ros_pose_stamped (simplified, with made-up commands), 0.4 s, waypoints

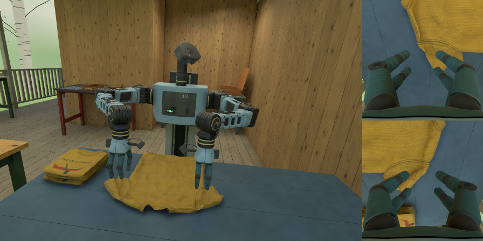R 594 -154 122, 10 0 -100, 100 0 10, 45, tips 19 -31 131, 19 31 131, -19 31 131, -19 -31 131. L 594 157 121, 10 0 -100, -100 0 -10, 46, tips 19 31 131, 19 -31 131, -19 -31 131, -19 31 131. Base. Camera 1215 129 533, -95 -10 -29, -12 99 6
right_pose: {position: {x: 0.5936, y: -0.1542, z: 0.1216}, orientation: {x: 0.705, y: 0.708, z: 0.034, w: 0.034}}
right_gripper: {position: 0.0455}
right_thumb: {thumb_x: 0.0186, thumb_y: -0.0310, thumb_z: 0.1308}
right_index: {index_x: 0.0186, index_y: 0.0307, index_z: 0.1311}
right_middle: {middle_x: -0.0186, middle_y: 0.0311, middle_z: 0.1312}
right_ring: {ring_x: -0.0186, ring_y: -0.0308, ring_z: 0.1310}
left_pose: {position: {x: 0.5937, y: 0.1570, z: 0.1212}, orientation: {x: -0.708, y: 0.705, z: -0.037, w: 0.034}}
left_gripper: {position: 0.0456}
left_thumb: {thumb_x: 0.0187, thumb_y: 0.0308, thumb_z: 0.1311}
left_index: {index_x: 0.0186, index_y: -0.0310, index_z: 0.1312}
left_middle: {middle_x: -0.0186, middle_y: -0.0313, middle_z: 0.1312}
left_ring: {ring_x: -0.0186, ring_y: 0.0306, ring_z: 0.1313}
base: {forward: 0.0000, left: 0.0000, turn_left: 0.000}

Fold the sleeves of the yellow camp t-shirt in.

right_pose: {position: {x: 0.5565, y: -0.1203, z: 0.1244}, orientation: {x: 0.648, y: 0.760, z: 0.032, w: 0.030}}
right_gripper: {position: 0.0275}
right_thumb: {thumb_x: 0.0186, thumb_y: -0.0198, thumb_z: 0.1289}
right_index: {index_x: 0.0186, index_y: 0.0139, index_z: 0.1282}
right_middle: {middle_x: -0.0186, middle_y: 0.0144, middle_z: 0.1283}
right_ring: {ring_x: -0.0186, ring_y: -0.0141, ring_z: 0.1281}
left_pose: {position: {x: 0.5865, y: 0.1692, z: 0.1209}, orientation: {x: -0.671, y: 0.740, z: -0.034, w: 0.037}}
left_gripper: {position: 0.0257}
left_thumb: {thumb_x: 0.0187, thumb_y: 0.0187, thumb_z: 0.1290}
left_index: {index_x: 0.0186, index_y: -0.0133, index_z: 0.1270}
left_middle: {middle_x: -0.0186, middle_y: -0.0138, middle_z: 0.1270}
left_ring: {ring_x: -0.0186, ring_y: 0.0129, ring_z: 0.1271}
base: {forward: -0.0002, left: 0.0000, turn_left: 0.000}
